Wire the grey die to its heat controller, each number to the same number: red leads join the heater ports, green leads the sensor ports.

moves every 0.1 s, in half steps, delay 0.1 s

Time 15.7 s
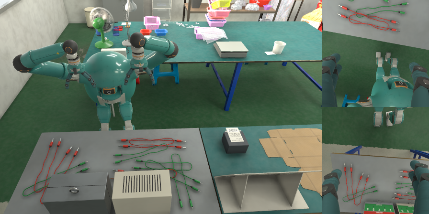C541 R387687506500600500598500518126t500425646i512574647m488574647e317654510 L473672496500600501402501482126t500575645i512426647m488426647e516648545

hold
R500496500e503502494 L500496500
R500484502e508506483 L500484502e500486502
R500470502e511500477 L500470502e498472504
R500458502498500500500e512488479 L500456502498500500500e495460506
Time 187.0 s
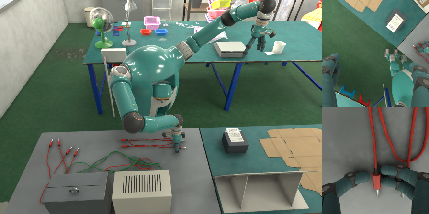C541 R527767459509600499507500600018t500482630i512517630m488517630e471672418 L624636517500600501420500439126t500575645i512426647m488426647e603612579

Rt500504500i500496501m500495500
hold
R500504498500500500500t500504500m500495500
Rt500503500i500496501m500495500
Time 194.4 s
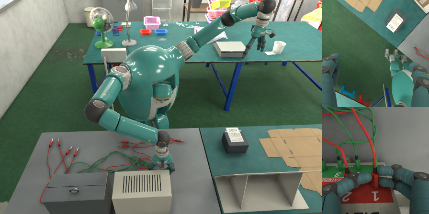C541 R502741399500600492600500508012t500484629i512513630m488514630e435654415 L624636516500600501420500439126t500575645i512426647m488426647e603613579

R499458516t500497500i500503500m500502500
R496450534t500501500
R495448558t500501500
R494454574
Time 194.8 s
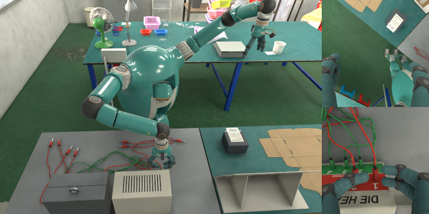C541 R501732404501600492600500508019t500481629i512518630m488518630e432650417 L624636516500600501420500439126t500575645i512426647m488426647e603612579

R495468568
R497480552
R499490528
hold
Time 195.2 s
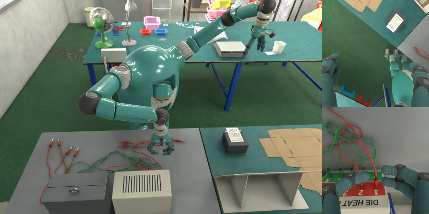C541 R501726417501600491600500508019t500481629i512518630m488518630e429646418 L624636517500600501420500439126t500575645i512426647m488426647e603612579

R500500500
hold
B500500499
B498499492
B494498478
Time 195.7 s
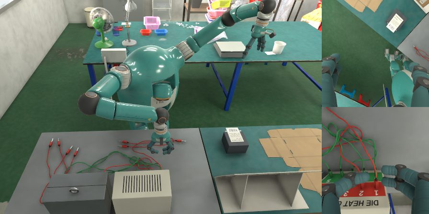C541 R500725418501600492600500508019t500481629i512518630m488518630e429645418 L624636516500600501420500440126t500575645i512426647m488426647e603612579

B490498462
B487497449
B485496439
B483496433
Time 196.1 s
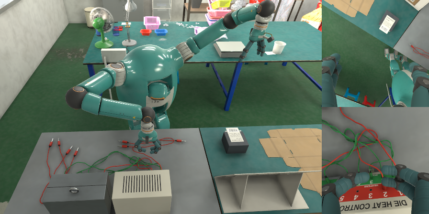C541 R482725420500600492600500495019t500481629i512518630m488518630e414645427 L616636502500600501413500450126t500575645i512426647m488426647e603612569

B482496431
B483496432
B484496438
B486497447
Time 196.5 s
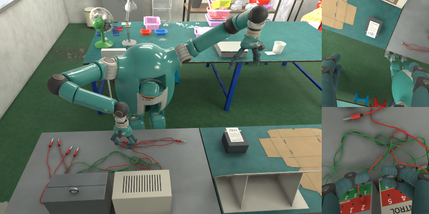C541 R451725429498600492597500475019t500481629i512518630m488518630e387645450 L600636482500600501405501469126t500575645i512426647m488426647e601612550

B490498458
B494498472
B497499488
hold
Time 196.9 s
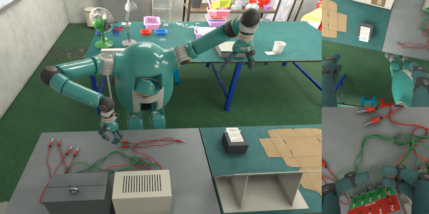C541 R437725437497600492593500464019t500481629i512518630m488518630e372645468 L590636473501600501402501480126t500575645i512426647m488426647e598612538

hold
hold
hold
hold
